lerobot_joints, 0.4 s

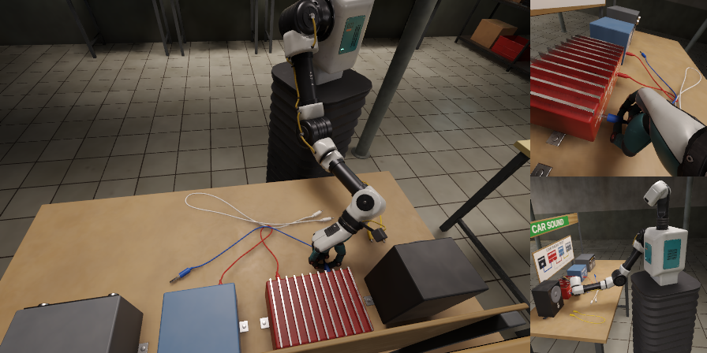R joints 29 6 56 -39 -83 129, 531 -425 30, 38 -21 -90, -48 -88 0, 2, tips 17 34 106, 18 57 108, 7 45 62, -10 43 55, -22 42 51. Torso joints 444. Base. Camera 657 -738 716, -55 39 -74, 55 84 3
{"j1.pos": 28.9, "j2.pos": 6.4, "j3.pos": 56.2, "j4.pos": -38.8, "j5.pos": -83.1, "j6.pos": 128.5, "grip.pos": 2, "thumb_x.pos": 17.4, "thumb_y.pos": 33.7, "thumb_z.pos": 106.4, "index_x.pos": 18.4, "index_y.pos": 57.3, "index_z.pos": 107.9, "middle_x.pos": 6.8, "middle_y.pos": 44.9, "middle_z.pos": 62.1, "ring_x.pos": -9.9, "ring_y.pos": 43.2, "ring_z.pos": 55.2, "little_x.pos": -21.9, "little_y.pos": 41.9, "little_z.pos": 50.5, "t1.pos": 443.8, "forward.pos": 0.0, "left.pos": 0.0, "turn_left.pos": 0.0}

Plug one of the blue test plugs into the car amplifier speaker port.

{"j1.pos": 32.0, "j2.pos": 6.6, "j3.pos": 51.3, "j4.pos": -38.9, "j5.pos": -81.3, "j6.pos": 129.4, "grip.pos": 0, "thumb_x.pos": 20.9, "thumb_y.pos": 55.9, "thumb_z.pos": 92.2, "index_x.pos": 23.4, "index_y.pos": 36.2, "index_z.pos": 93.7, "middle_x.pos": 6.7, "middle_y.pos": 44.8, "middle_z.pos": 62.1, "ring_x.pos": -10.2, "ring_y.pos": 42.7, "ring_z.pos": 55.6, "little_x.pos": -21.2, "little_y.pos": 41.1, "little_z.pos": 51.3, "t1.pos": 443.8, "forward.pos": 0.1, "left.pos": 0.0, "turn_left.pos": 0.0}
